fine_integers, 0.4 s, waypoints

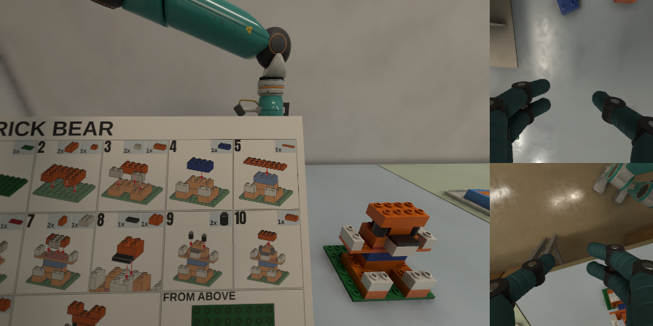R 333 -238 216, -1 0 -100, -52 86 1, 34, tips 0 -26 145, 12 25 147, -12 24 146. L 490 295 142, -3 -4 -100, 69 72 -5, 45, tips 0 31 145, 12 -31 147, -12 -30 146. Base. Head 45 23. Camera 174 65 291, 65 65 -39, 70 -71 0
33256,-23760,21602,8367,-30144,-31,3353,0,-2623,14539,1152,2475,14689,-1152,2406,14613,48965,29549,14200,-11586,-29027,779,4479,0,3139,14547,1151,-3074,14672,-1151,-3027,14649,0,0,0,7806,3993

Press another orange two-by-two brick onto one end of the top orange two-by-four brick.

33256,-23733,21556,8365,-30139,-28,3387,0,-2670,14509,1151,2487,14684,-1151,2357,14643,44810,43714,7793,-11685,-28886,567,4463,0,3129,14555,1152,-3094,14670,-1151,-3008,14647,2,4,-1,7789,3994
